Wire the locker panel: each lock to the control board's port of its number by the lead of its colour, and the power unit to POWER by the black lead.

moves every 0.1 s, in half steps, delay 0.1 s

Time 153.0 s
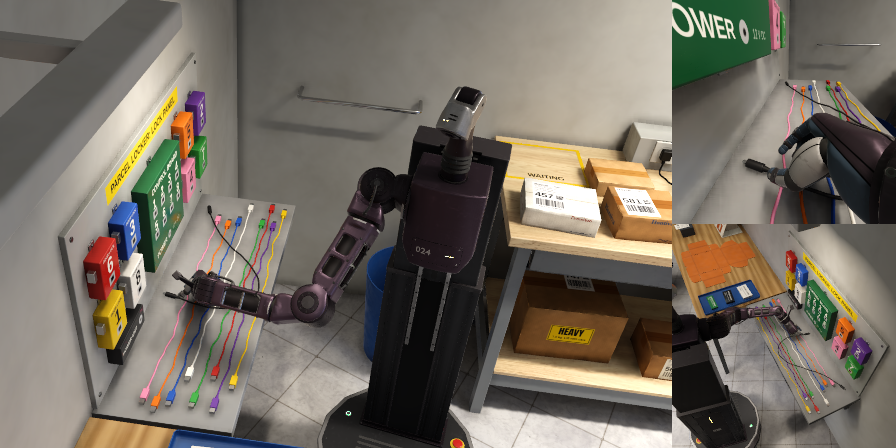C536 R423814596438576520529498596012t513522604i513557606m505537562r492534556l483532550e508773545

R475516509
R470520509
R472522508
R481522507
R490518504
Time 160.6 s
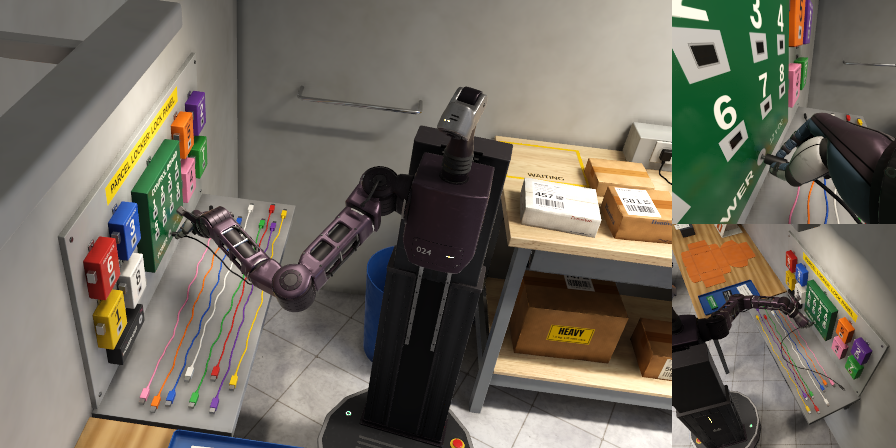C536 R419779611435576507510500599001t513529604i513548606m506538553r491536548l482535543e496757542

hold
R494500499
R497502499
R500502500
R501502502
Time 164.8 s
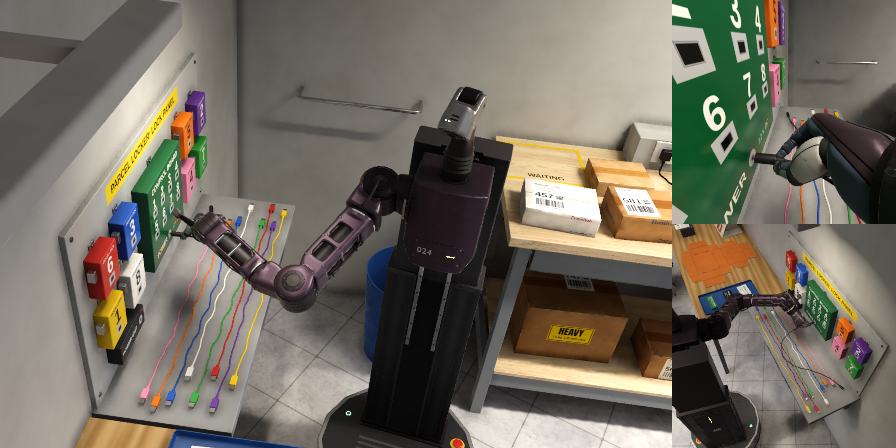C536 R422779611438576520530499595000t510534603i514548605m505537555r492534549l482534544e497756541

R476502496t505520491m500501498r500501499
R476504496r500501499
R482504497
Rt506518492i505477489r500501499
Rt506516493i504478490
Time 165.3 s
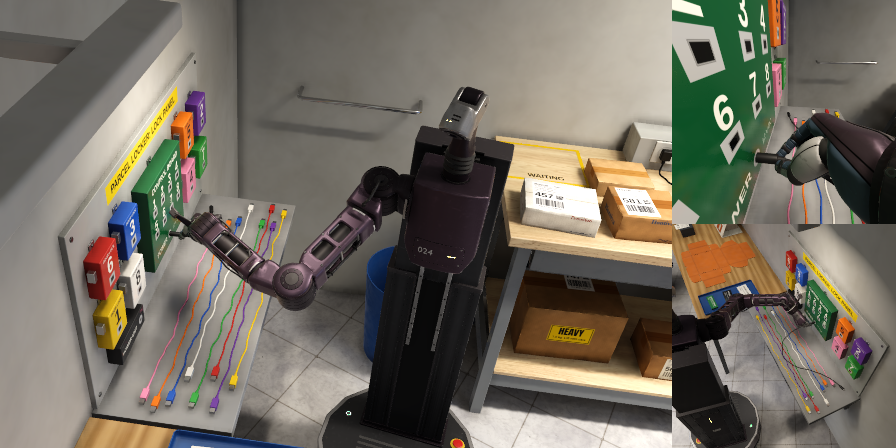C536 R421779611438576520530500595000t509535602i513548605m505538553r492535547l482535543e496756542

Rt506515494i504479491
Rt506514495i504480492
Rt505513495i503481492
R485502498t505511496i503482493
R492500498t504503499i501491496m500500502r500499503l500500502
R501494497t502492501i497502499m500499507l501498504
R517486497t502488501i497508499m500498509r500499505l501498506
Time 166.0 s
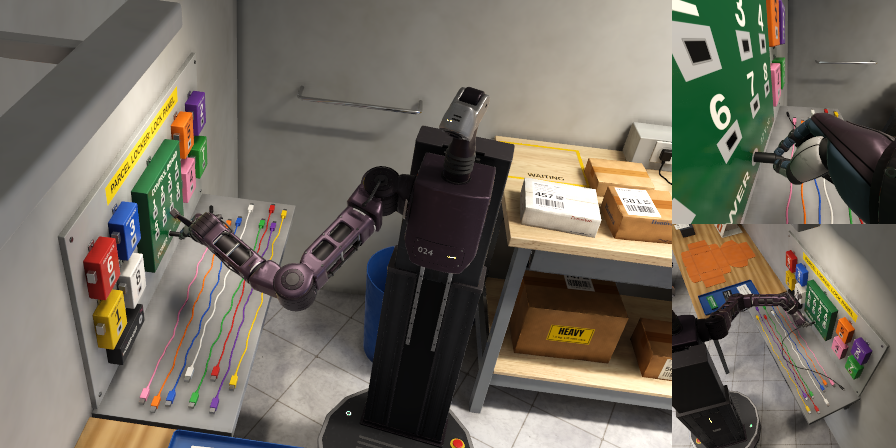C536 R421779610438576520530500595000t511533603i515549606m505538554r492535549l482535544e497756541

R539478495t502488501i498508500m500499504
R559472492t501493501m500500502l500500503
R566474497502498496500t500498500i499502500m500500502r500500502
R565482506506496491500m500500502l500500501
R559490520510492486500r500500502
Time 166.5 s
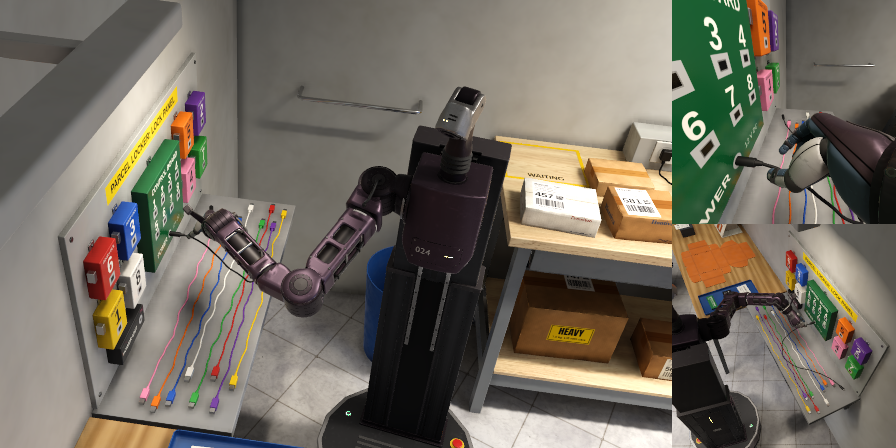C536 R432774609438576520528498596012t513522604i512557605m505536562r492534554l482533550e504755534

R555492532513488480500
R553494540516486473500
R552496545520486471500r500499501
R551496548520484471500
R551496548520484471500
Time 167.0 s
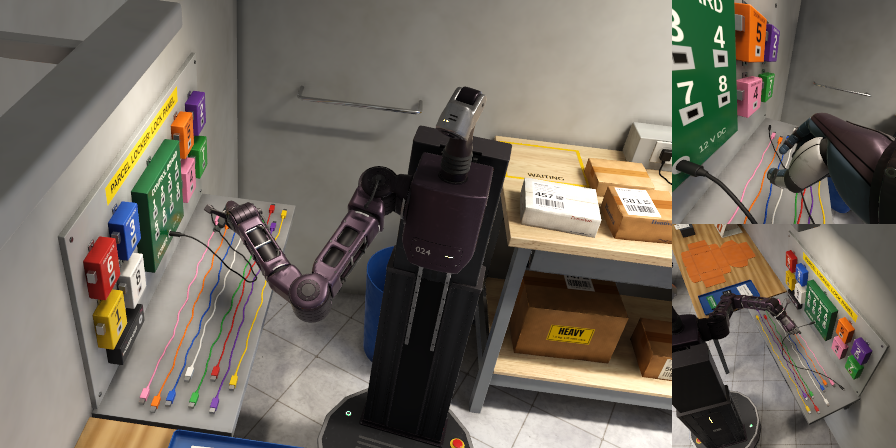C536 R446773619452584525515480597012t513522604i512557605m505536562r492534556l482533550e506758535

R550498549521484470500
R550500549521482470500
R547504553519482470500
R539514558518480472500
R529526565518478472500
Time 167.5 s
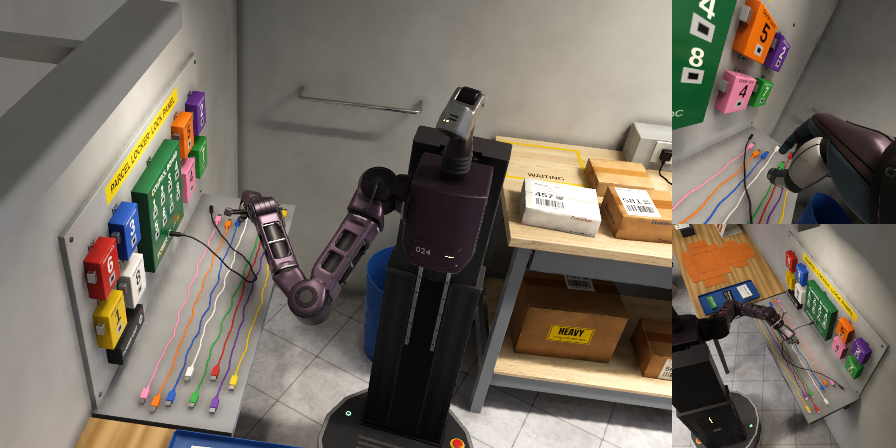C536 R459773632471589534492462592012t513522604i512557605m505536562r492533556l482533550e506769543

R520536570516476473500
R514544576517474475500
R511550578516472476500
R509552579516472476500
R507552576516474476500e546564604
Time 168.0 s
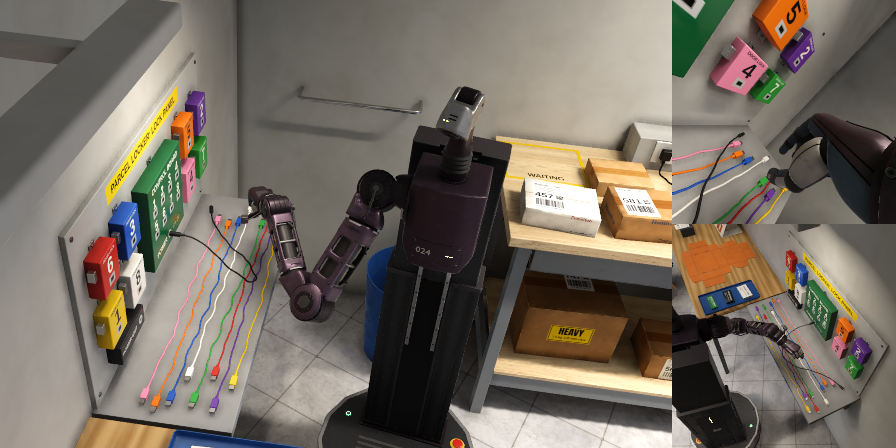C536 R463784652482589542462454580012t513522604i512557605m505536562r492533556l482533550e511788566

R499548571516472476500e547552602
R491540565514472477500e540538598
R478530556514472477500e530524590
R466520544514470477500e520514584
R458514538515470479500
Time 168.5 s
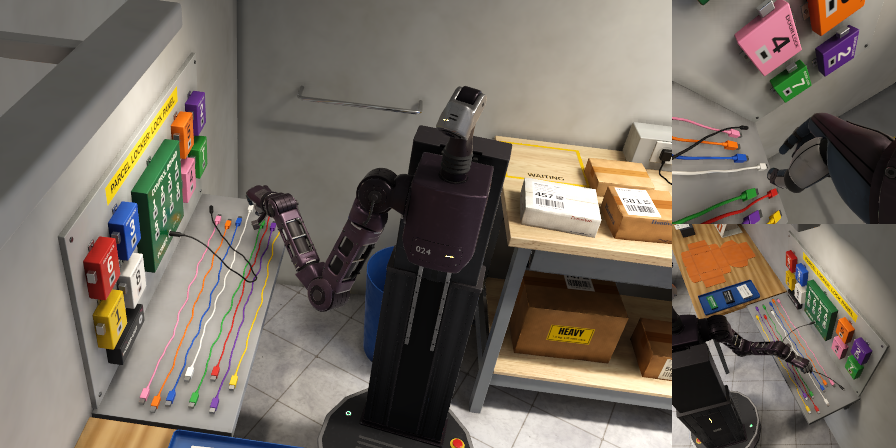C536 R461795669490586551434456561012t513522604i512557605m505536562r492533556l482533550e520797590

R454510536515470479500
R453508534515470479500
R453508534513470480500
R453508534513470480500
R453508534513470480500
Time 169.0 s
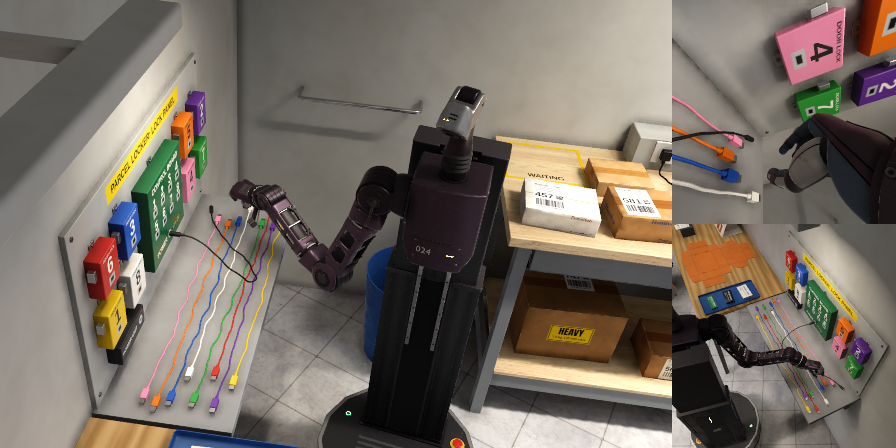C536 R448798680491580559413465535012t513522604i512557605m505536562r492533556l482533550e521796611

R455508533515470479500
R452508532514470477500
R453508534514470477500
R453508534513470480500
R455510533513470480500
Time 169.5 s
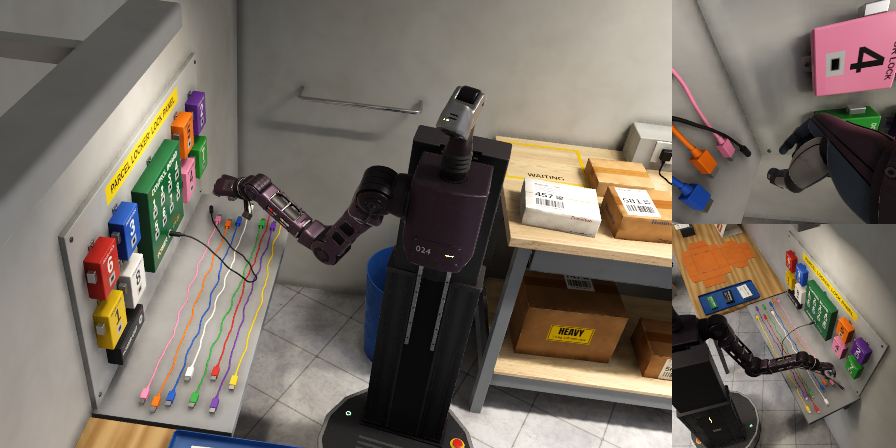C536 R436801690490574566402482506012t513522604i512557605m505536562r492533556l482533550e518787630

R459514528512472481500
R465520524511476484500
R476526518508484490500
R485530510506490494500
R494528501502494496500
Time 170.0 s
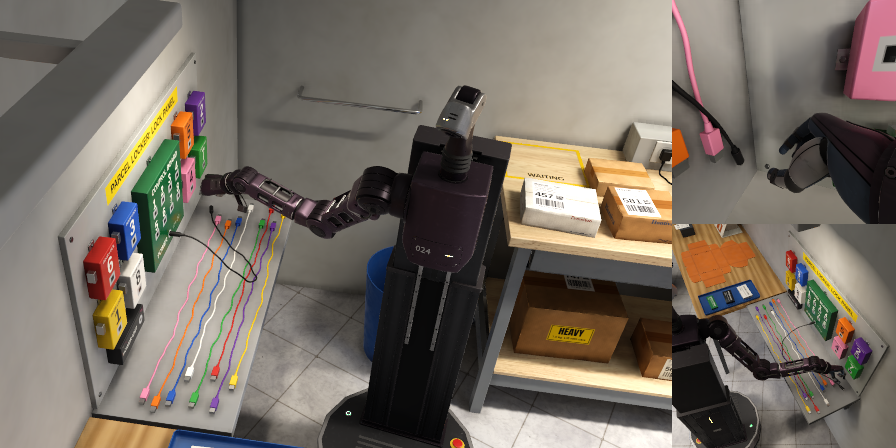C536 R426806697487569571401496486012t513522604i512557605m505536562r492533556l482533550e513778640

R499520498
R501510497
R502504499
hold
hold
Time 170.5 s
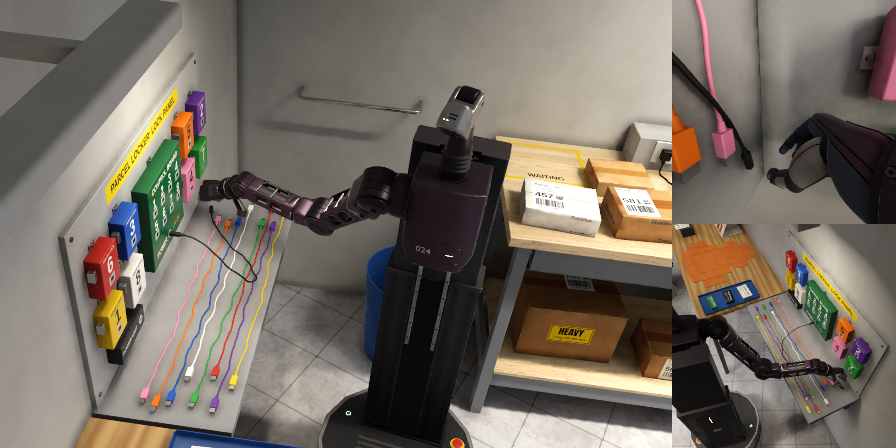C536 R426810698486569571401497484012t513522604i512557605m505536562r492533556l482533550e513778640

hold
hold
R502498496
R501498494
hold
R501498494
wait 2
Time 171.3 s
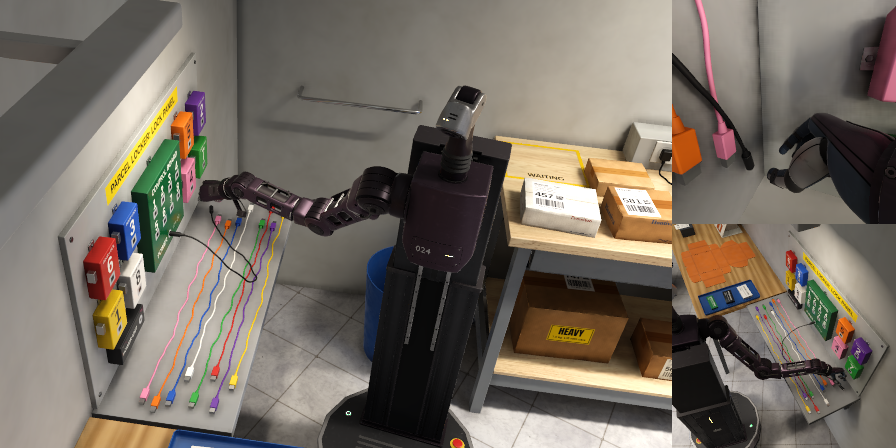C536 R426810697486569571401497484012t513522604i512557605m505536562r492533556l482533550e513778640

hold
R503506501
R505518504
R506530506497498499500e494498499
R506536506
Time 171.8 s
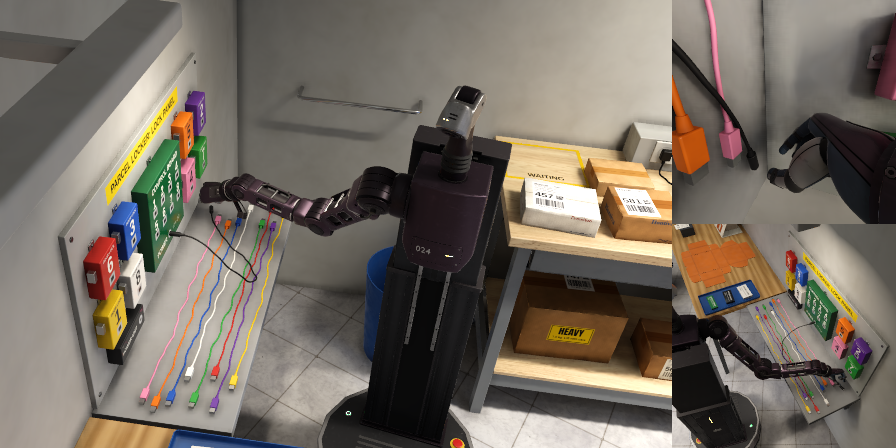C536 R426814698486570570401497483012t513522604i512557605m505536562r492533556l482533550e513778640

R504534502
R502528499
R502520499
R502514499
hold
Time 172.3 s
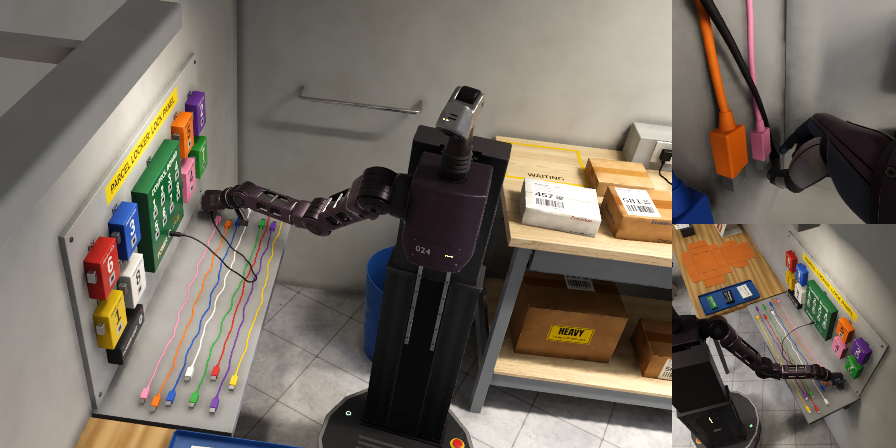C536 R427821699486570570401497483012t513522604i512557605m505536562r492533556l482533550e511778639

hold
R502498496
hold
hold
R501498497
R501500497
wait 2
Rt500504500i500496500
hold
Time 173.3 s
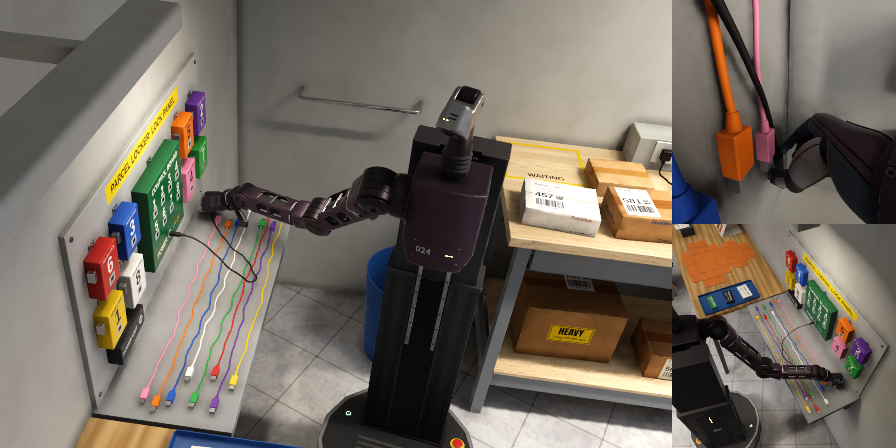C536 R426822699486570570401497483011t512523604i513556605m505536562r492533556l482533550e511778639

Ri500496500
Rt501503500i501496500
Rt501503500i501496500
Rt500503500i500496500
Rt500503500i500495500
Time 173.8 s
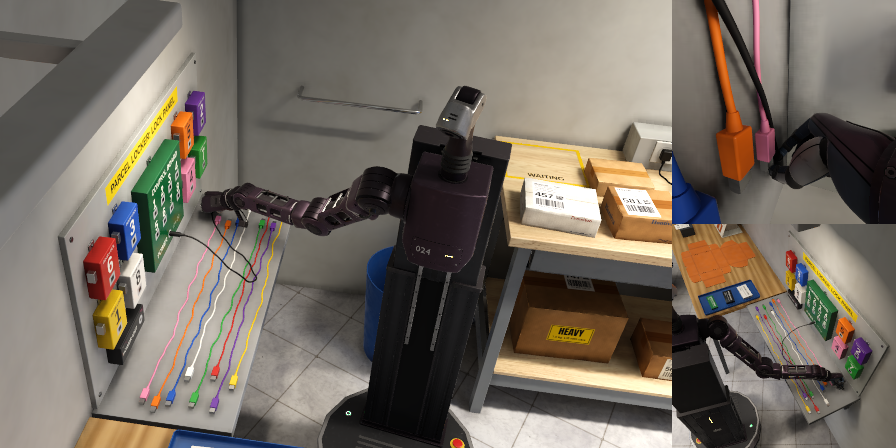C536 R426822699486570570401497483004t512527604i513551605m505536562r492533556l482533550e511778639

Rt500501500i500498500
Rt501505499i501494498m500500499r500501498l500500499
Rt501508497i501492496m500500497r500500497l500500498
Rl501500498
Rt502511497i502491497m500500497r500500498l501500498
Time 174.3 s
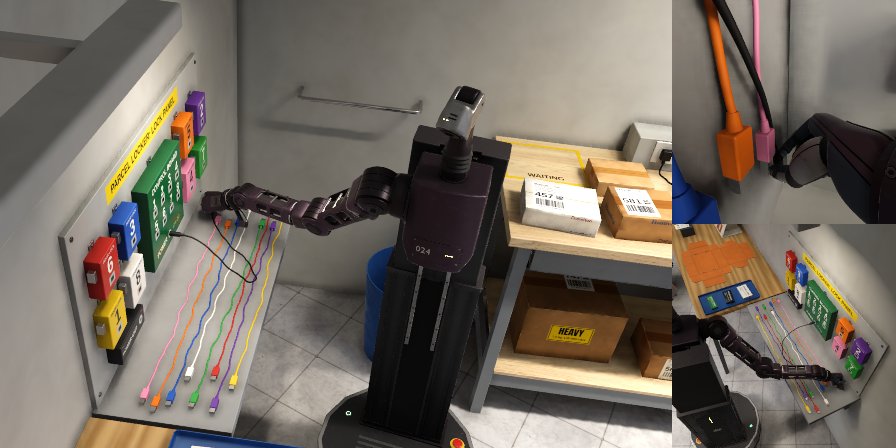C536 R426822699486570570401497483002t512528604i513549605m505537560r492534553l482533548e511778639

Rm500500497r500500498l501500498
Rt501510498r500500498l500500498
Rm500500497r500500498l500500498
Ri501490497r500500498l500500498
Rm500500498r500500498
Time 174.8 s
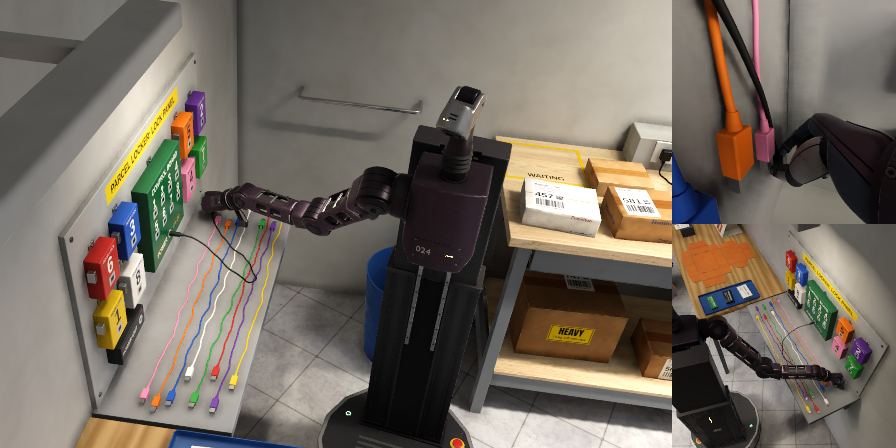C536 R426822699486570570401497483002t512528604i514549605m505537556r492533550l482533545e511778639

Rt502510497m500500498r500500498l500501498
Rt502511496i501489496m500500498
R505492497m500501498r499501499
R512482497l500501499
R520468495i502489496
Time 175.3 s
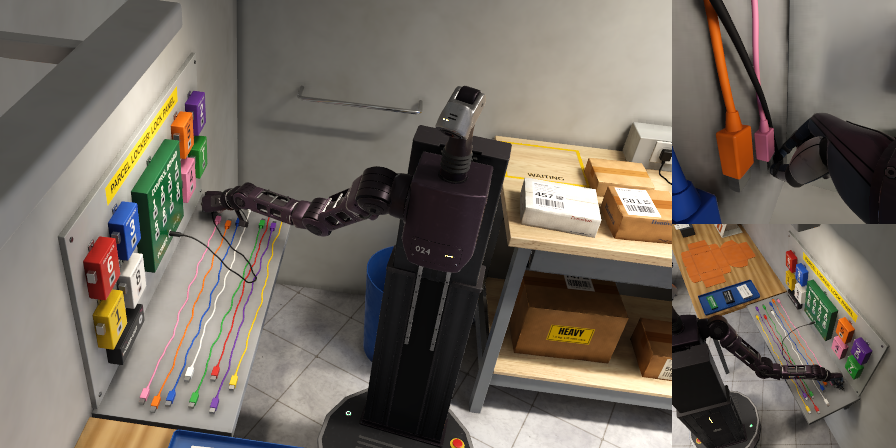C536 R427821699486570570401497483002t512528604i513549605m505538553r492534548l482534543e512779640

R528456492500498500500
R536448482499494498500r500501499
R539444468499488498500t502512497
R543446447500482496500t502512496r500501499e558514506
R545452432500474493500i502488496r500501499e561512507
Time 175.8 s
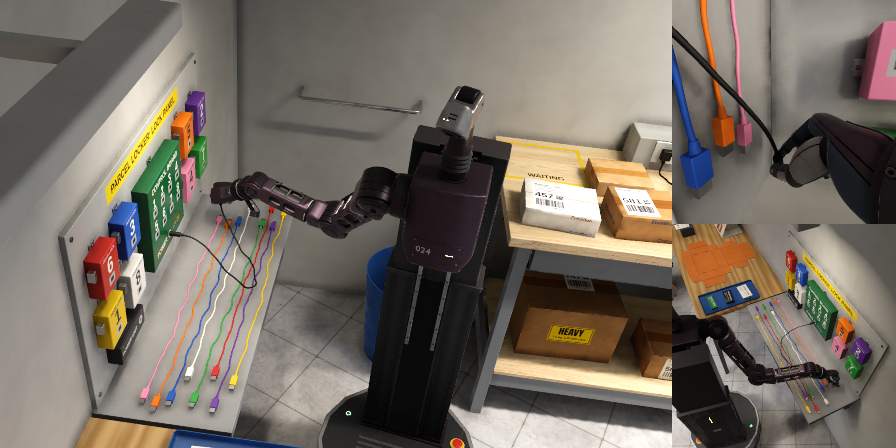C536 R436808692482571568403499475002t512528604i513549605m505538553r491535547l482535543e526782642

R547456417499468491500
R546456408498464489500
R547458405500462488500
R547460405500460488500
R546458403498460489500
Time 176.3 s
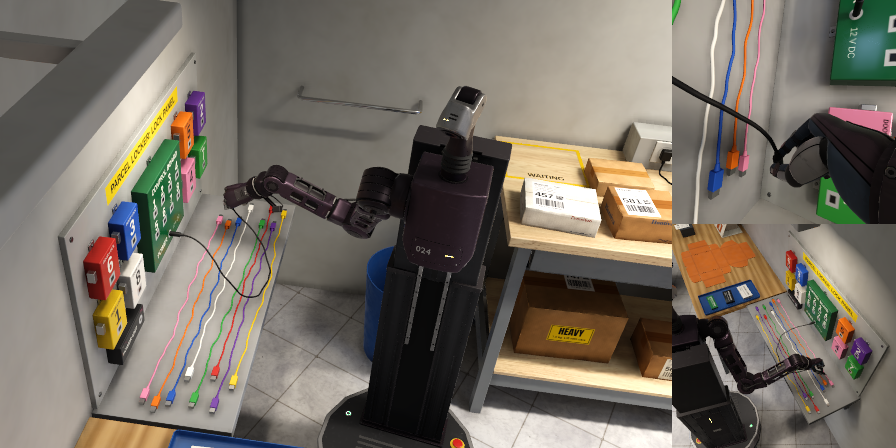C536 R447797670468573560416507447002t512529604i514549606m505538553r492536547l482535543e542782646

R546458403498462489500e533484515
R545460406498462489500e528480518
R543462403499462491500e527462535
R536470402499462491500e517462534
R528480400497462492500e504462533
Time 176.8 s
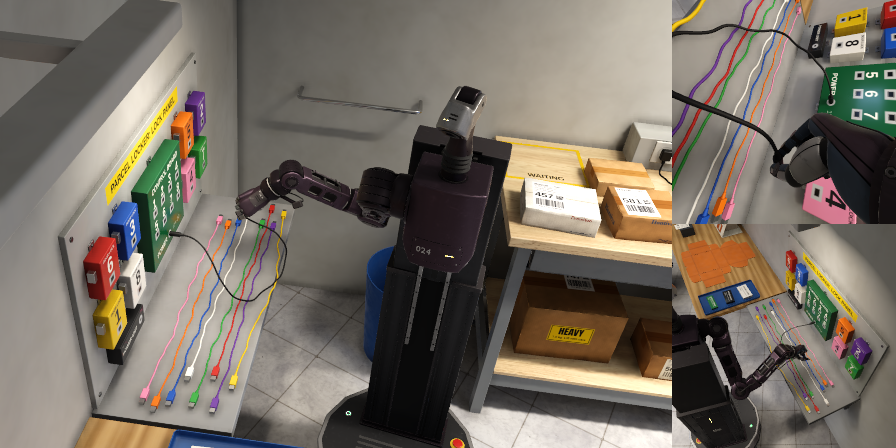C536 R458787645456576547439513422002t512529604i514549606m505538553r492536547l482535543e550775652

R515494396496462493500e490470525
R505508395497464495500
R496518392495464496500
R492524389496464498500
R491524390494466499500
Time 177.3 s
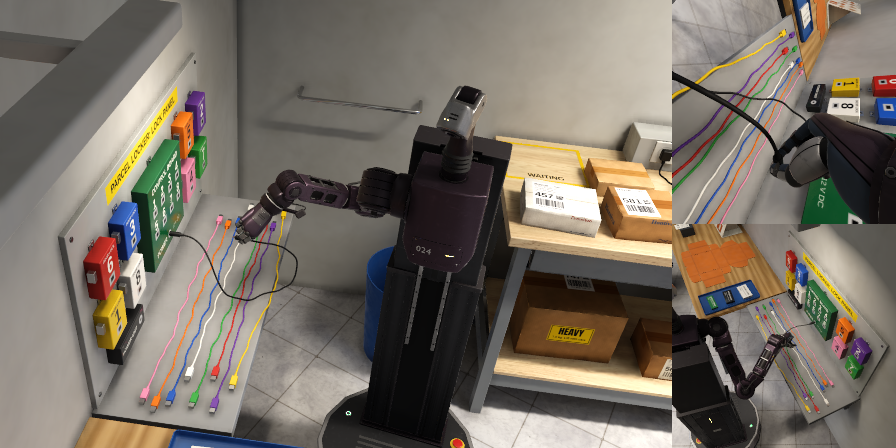C536 R459790617447579529468513406002t512529604i514549606m505538553r492536547l482535543e543773653

R492524392494466499500e446502496
R491526390496464498500e439498496
R490526393496466498500e436508484
R483522393496472500500e434520466
R474518398495478503500e435524456
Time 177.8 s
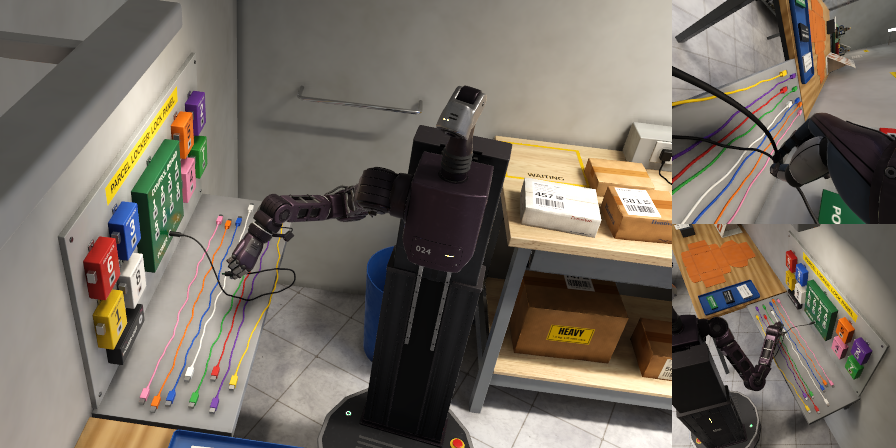C536 R455796589442581510496509401002t512529604i514549606m505538553r492536547l482535543e527776649

R461514404495488508500e437528448
R451512406495496510500e439532437
R440506408492504514500
R435504411493510516500
R432502417494512518500
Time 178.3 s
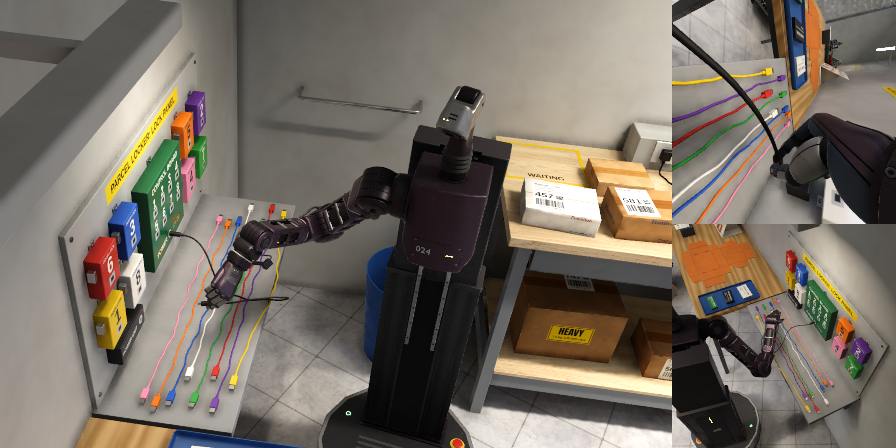C536 R441799565434575505498505400002t512529604i514549606m505538553r492536547l482535543e512784632

R432502425493510516500
R434502440494508513500
R439500458496508509500
R445500480497504507500
R453500492498502504500e475492478
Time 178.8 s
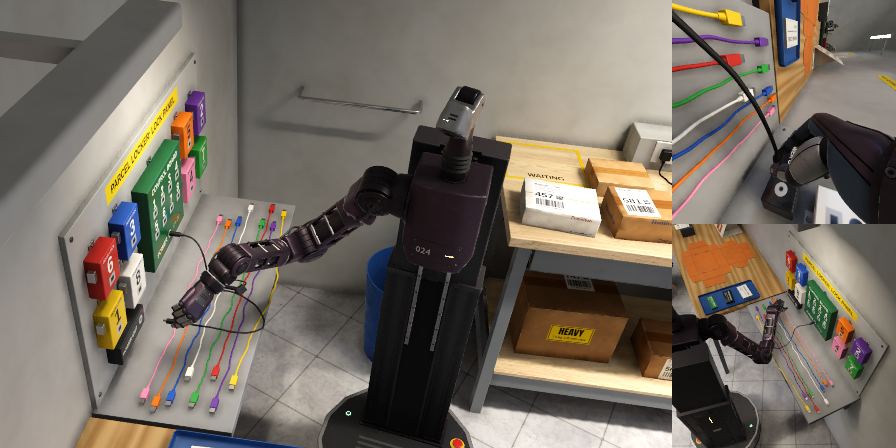C536 R424799552428569507491501400002t512529604i514549606m505538553r492536547l482535543e502785617

R462498500e480492487
R475498501
R487498501
hold
R500498500
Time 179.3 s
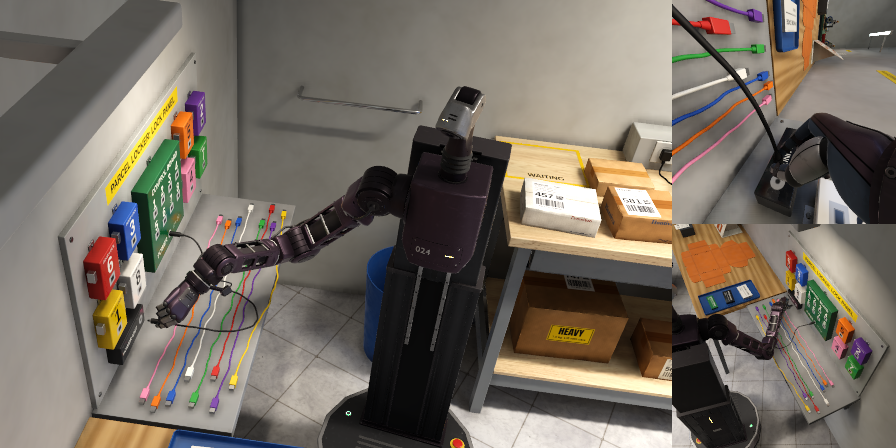C536 R418799552427568507490500400002t512529604i514549606m505538553r492536547l482535543e498783615

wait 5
R503500501
hold
R503500501
hold
hold
hold
R497500499
R491502501
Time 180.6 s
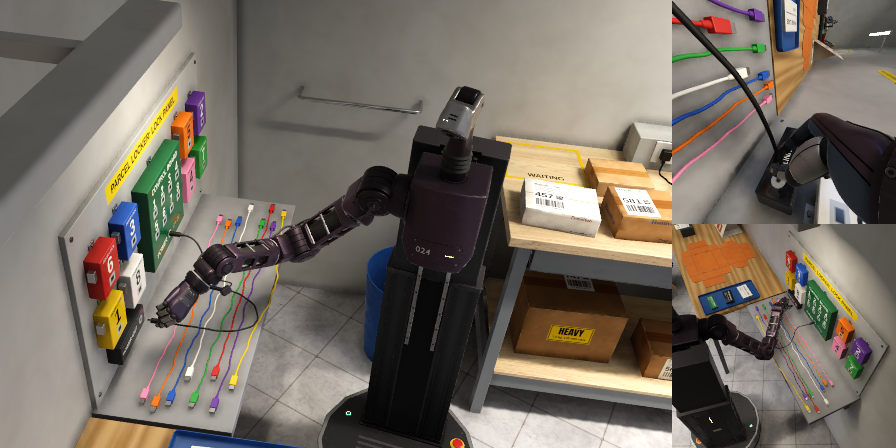C536 R418800552427568507490500400002t512529604i514549606m505538553r492536547l482535543e498783615

R485504502
R484504501
R488502500
R493500500
R496498500
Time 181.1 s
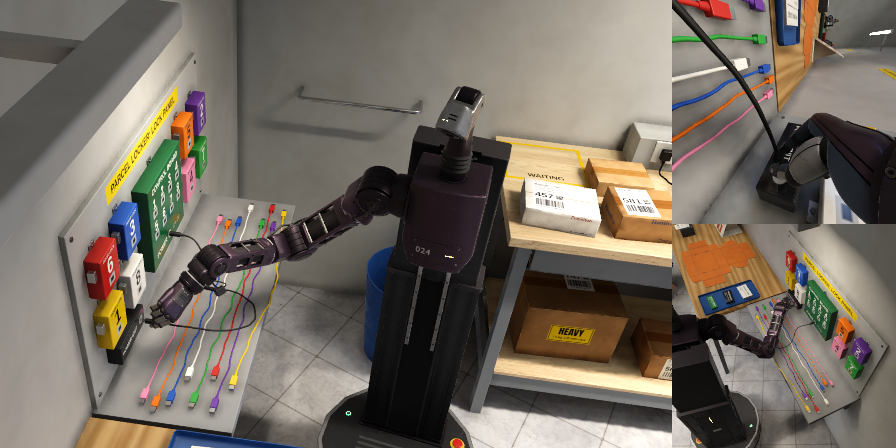C536 R414801553427568507490500400002t512529604i514549606m505538553r492536547l482535543e496782615

R497498499
R497498499
hold
R497500499
hold
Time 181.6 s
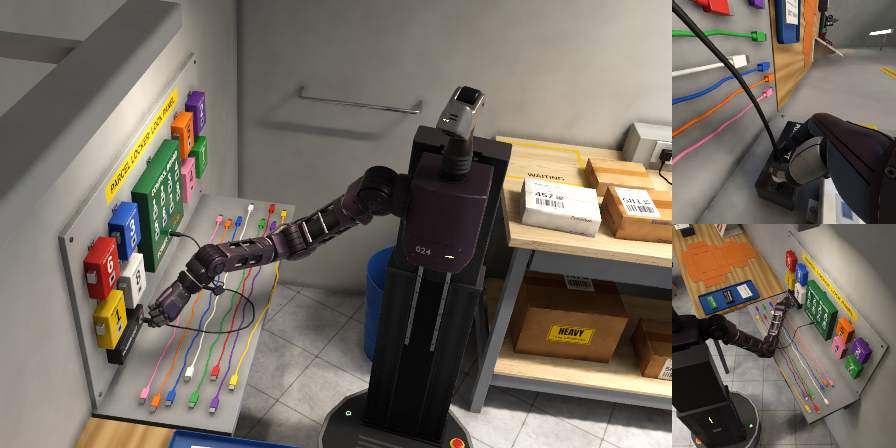C536 R413800553427568507490500400002t513529604i514549606m505538553r492536547l482535543e495781615

hold
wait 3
Rt502516494i503482492
R497500499t502517494i503480491
R496500500
R494498501t501518493
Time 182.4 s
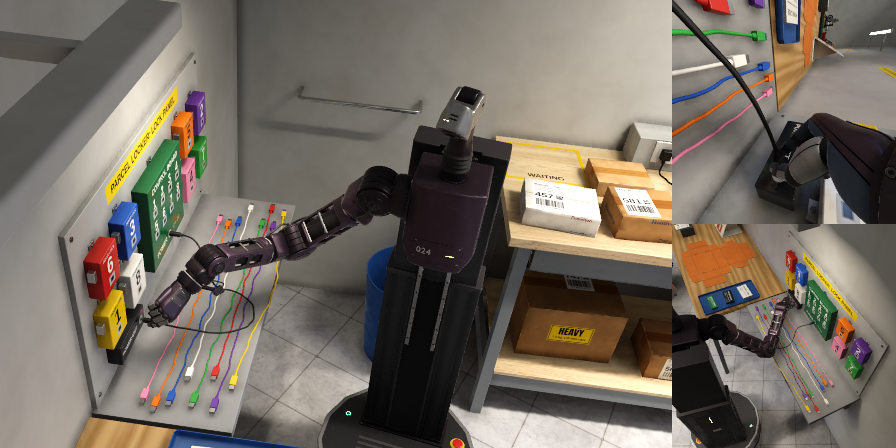C536 R413801553427568507490500400002t514529604i514548605m505538553r492536547l482535543e495781615

R495498503
R492500503
R490500504
R490498504
R490498504
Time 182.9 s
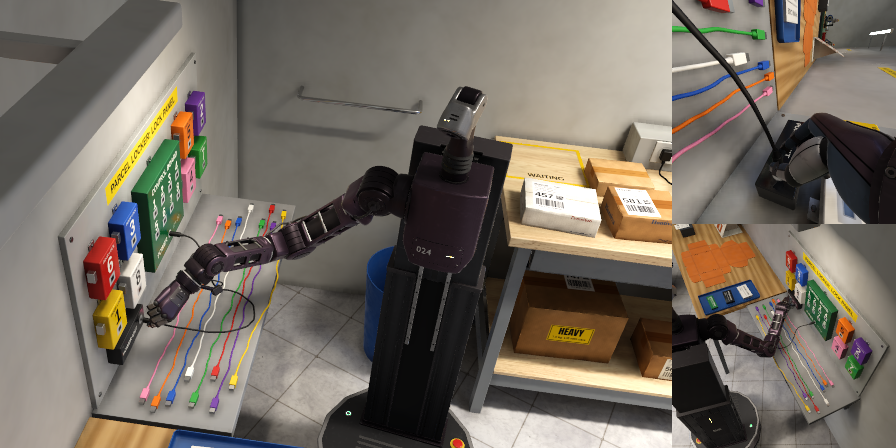C536 R413800553427568507490500400001t514529604i514549605m505538553r492536547l482535543e495781615

hold
hold
R496498500
R497500499
R499500498
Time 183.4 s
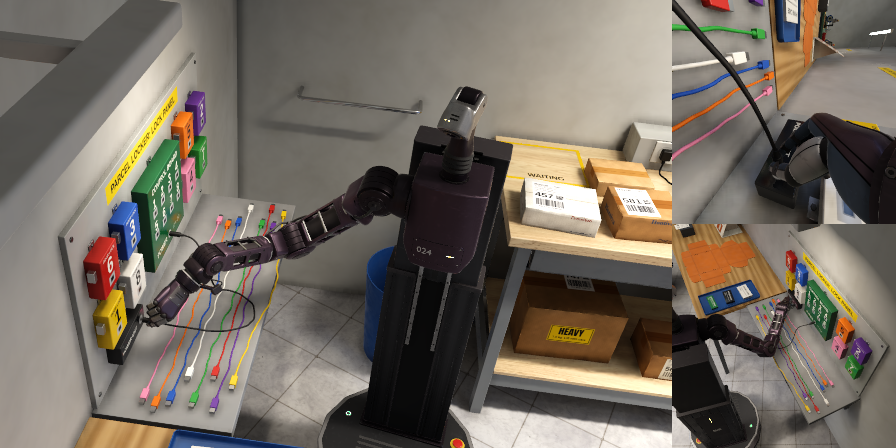C536 R412800553427568507490500400001t514529604i514549605m505538553r492536547l482535543e495781615

hold
R500498500
hold
hold
R500500500t500513496i502485494
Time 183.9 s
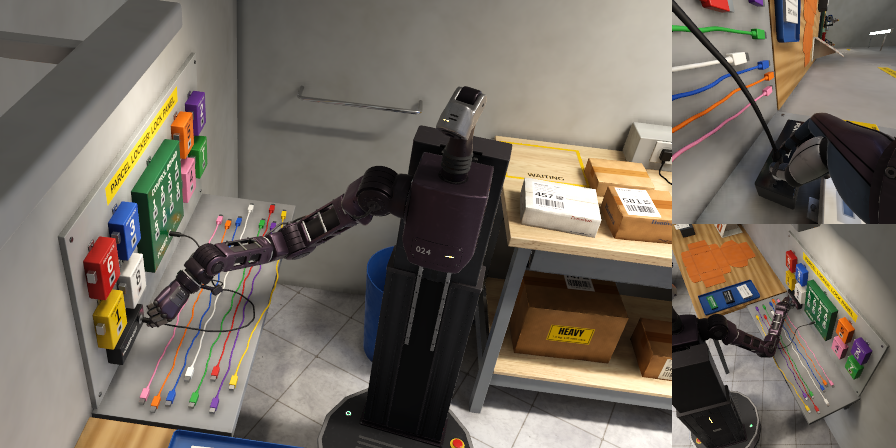C536 R412800553427568507490500400001t514529604i514549605m505538553r492536547l482535543e495781615

Rt500505499i500495498
Rt500499500i500501500
R502500499t500497500i499503500
R506500499t500495500i500505500
R513500499t500494500i499507500m500499504r500500503l500500502
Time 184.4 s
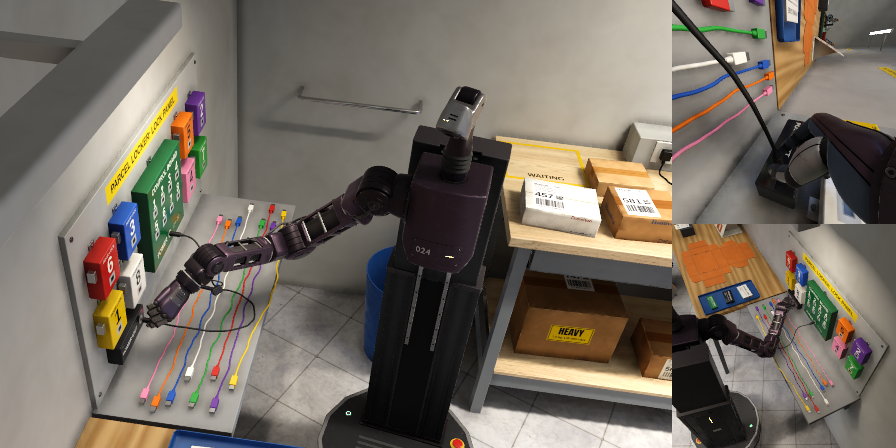C536 R413801553427568507490500400007t513525604i514552606m505538553r492536547l482535543e495781615

R520502497t500497500i499505500m500500505r500499503l500499502
R522502498t499499500m500500505r500498506l500498505
Rm500500505r500500504l500499503
Rr500500502
Rm500499503r500500502l500500501
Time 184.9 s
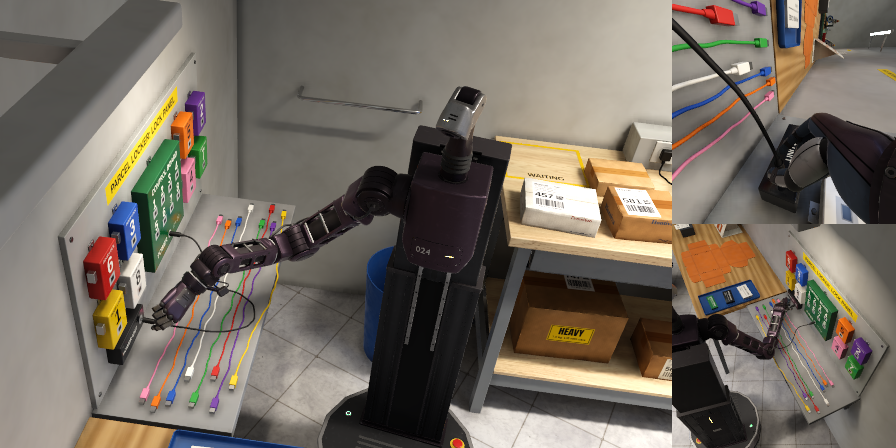C536 R416801553427568507490500400012t513522604i513557606m506537560r492535553l482533547e497783616

Rm500500502l500500501
hold
Rr500500502l501500501
Rl501500501
R502500499t500502499i500497499l501500502
Rt500507498i500492498m500500499r500500499l500500501
R501502497t500504500i500495500m499500500r500499500
hold
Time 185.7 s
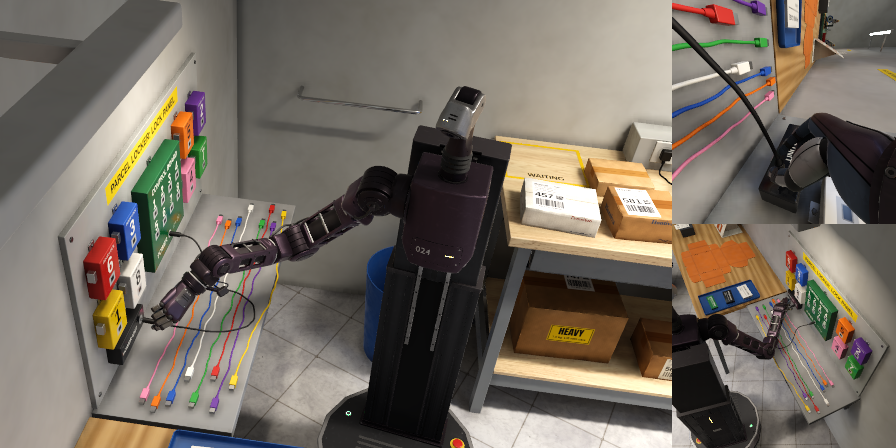C536 R416801553427568507490500400006t513526603i513552604m506537562r492534555l482533550e497783616

Rt500501501i500498501m500500501
Rt500502500
Rt500503499i500496499r500501500
Rt500502500i500499500
R502498499t500503500i501495499m500500499
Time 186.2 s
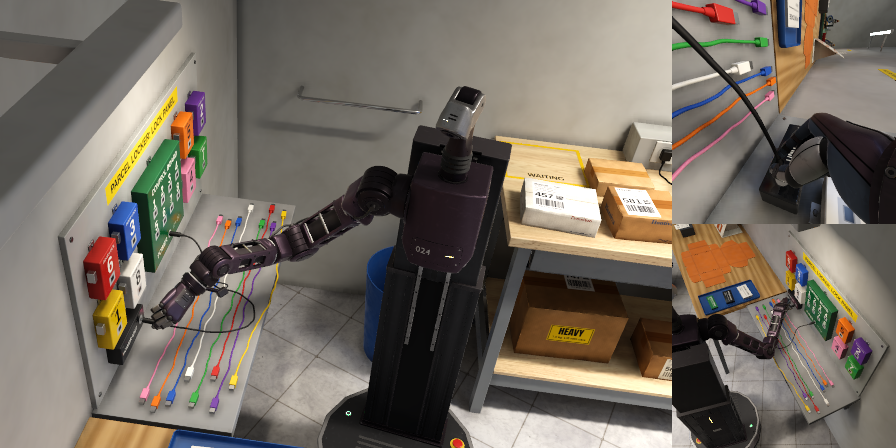C536 R416801553427568507490500400001t513529604i513549605m505537563r492534555l482533550e497783615

R502496499t500506499i501493498m500500497r500500497l500500498
R498494501t500504498i501495498
R496494500t500504499m500500497
R492496503i500497499m500500497r500500498l501500498
R488498503t500506499i501495499
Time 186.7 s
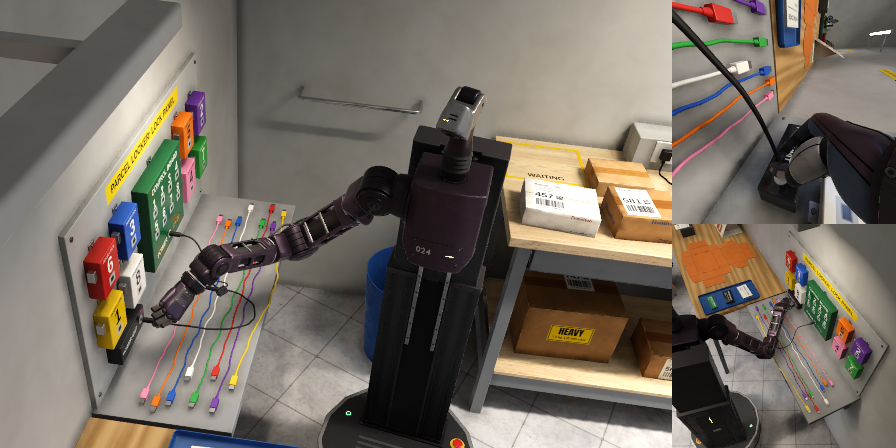C536 R415801553427568507490500400000t514529604i514546604m505537558r492534552l482533547e497782616

R483498503t499508497i501493498m500500497r500500498l501501498
R480500503t499510497i501492498r500500498l500500498
R479502504t498508497i500494498m500500498r500500498l500500498
R477502505t499507498i501493498m500500498r500501498l500500498
Rt498506498i500495498l500501499
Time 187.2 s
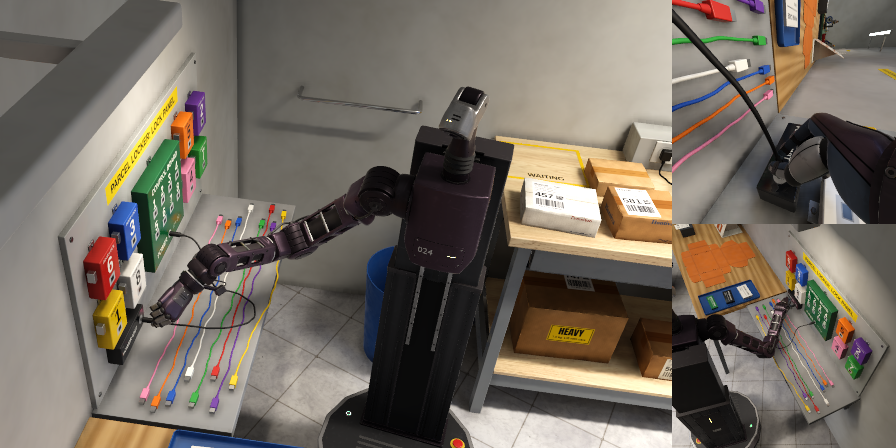C536 R414801553427568507491500400000t515530604i514546605m505537555r492534549l482534544e495781615

Rt499504499i500497499
Rt498503499i499498499m500500501r499501501l500500501
Rt498504499i500496499m500500502
Rt498505499i500494498r500500501
Rt499506498m500500501
R492498503t500502499i500498499m500500499
R501496502t500499500i500501500r500500499
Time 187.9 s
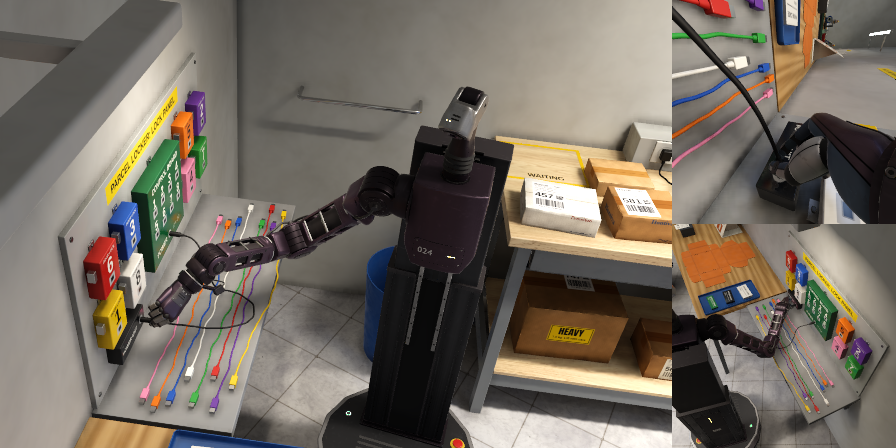C536 R414800553427568507491500400000t515530604i514546605m505537556r492535550l482534545e495781615

R516490499t500496500i500503500
R535482495t500494500i500505500
R553476491500502500500t499494500i499508500m500500502r500500502l500500501e525520499
R563476484t498496500r500500503l501498502
R564482467498508501500m500498504r500500503l501498503
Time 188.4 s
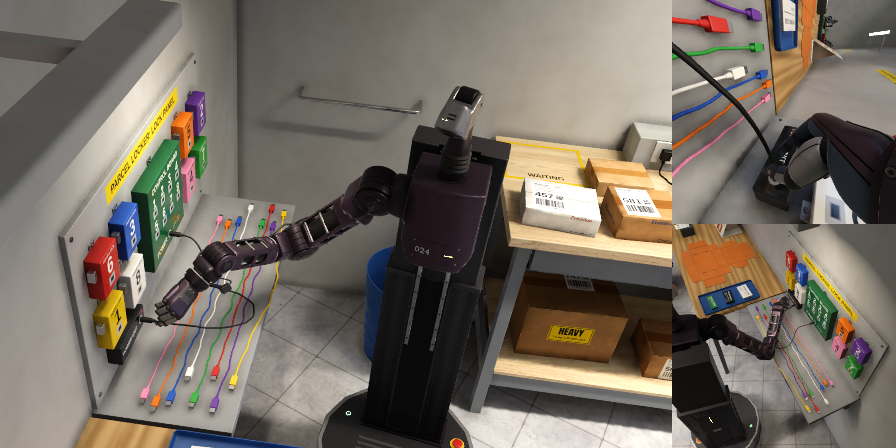C536 R421797552427568507490500401009t515524604i514554605m506537556r492535550l482534545e500785616

R561490450497514502500i499501500m500498504r500500503
R555498430495520503500t499499501m500499503
R550502414493526504500m500500502r500500502l500500501
R542502413490530504500
R533502421487530501500m500501501l500500501e549522389
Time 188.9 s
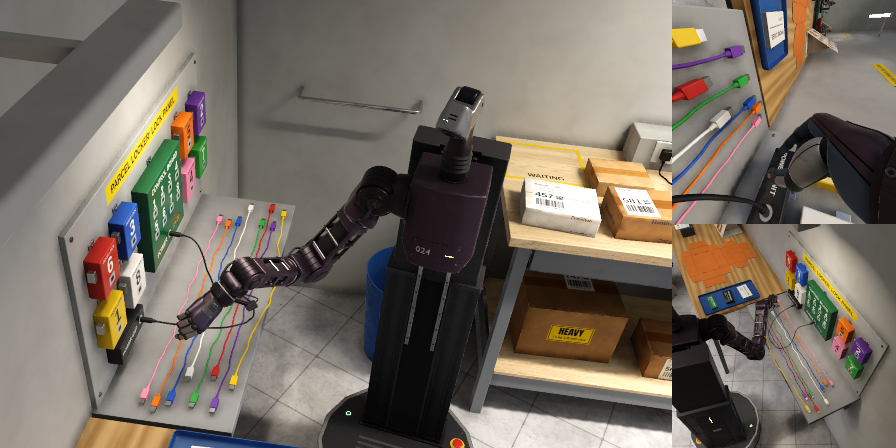C536 R435795536428567516473495404011t513522605i513557605m506535561r492535554l482532548e510794596

R520500441483530496500r500499501
R507498458482530490500m500501501l500501501
R495498477480528487500
R488498489479526485500
R486498492478526483500
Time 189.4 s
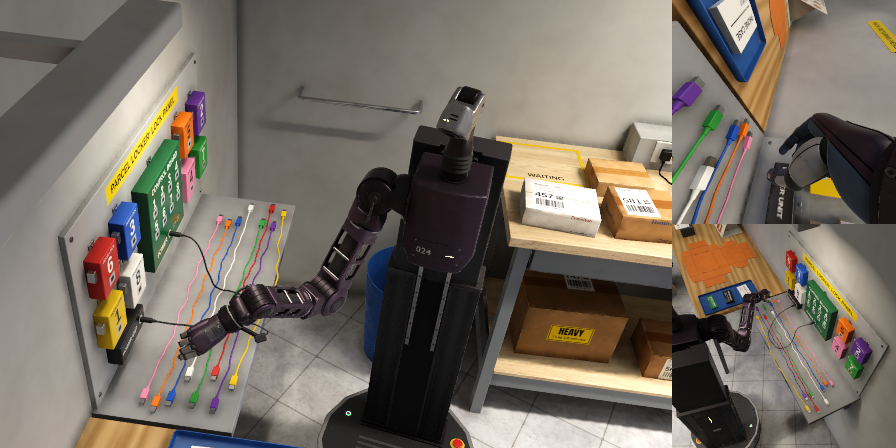C536 R438796524439575523448484416012t513522605i513557605m506536562r492534555l482533550e517794576

R485498495477528482500
R485498495477528482500
R485498495478528483500
R484498493478528483500
R484498493478528483500
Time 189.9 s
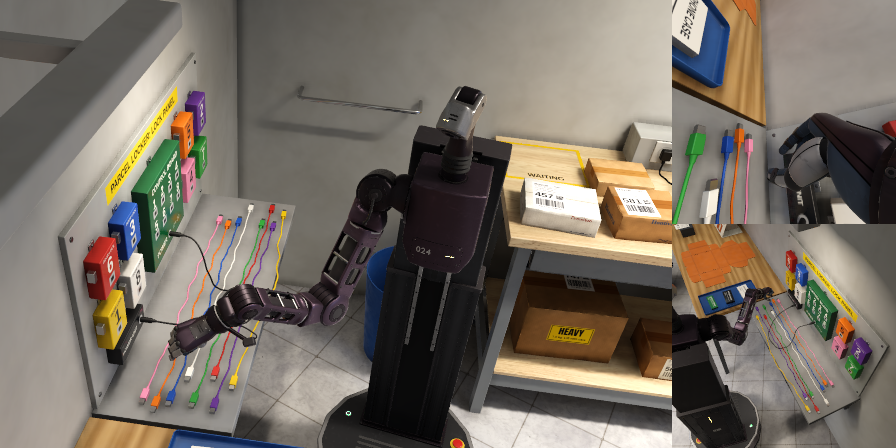C536 R434796523458588520427479436012t513522605i513557605m506536562r492534555l482533550e517790565

R485498495478526483500
R486498497477528482500
R486498497477528482500
R487498494478528483500
R487498494478528483500
